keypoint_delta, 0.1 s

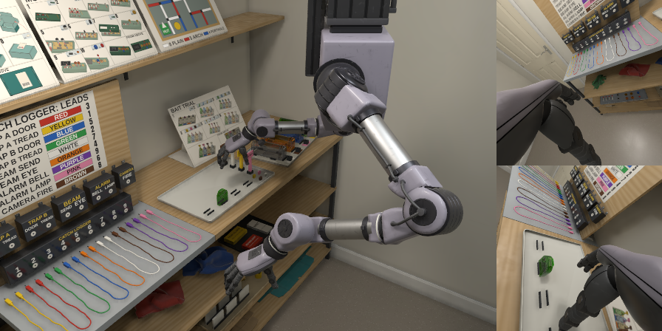R -78 910 1659, -6 98 18, -98 -3 -18, 93, tips 15 -7 124, 25 101 126, 5 101 126, -16 101 121, -39 98 105. L -8 856 902, 0 100 0, 99 0 -11, 96, tips 15 12 123, 26 -105 124, 5 -106 125, -16 -106 122, -40 -102 103. Base. Camera 1060, -1 49 87, 100 2 0

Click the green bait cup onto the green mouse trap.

R478500472483501522496500457t500499500i500500500m500500500r500500500l500500500 L500500500
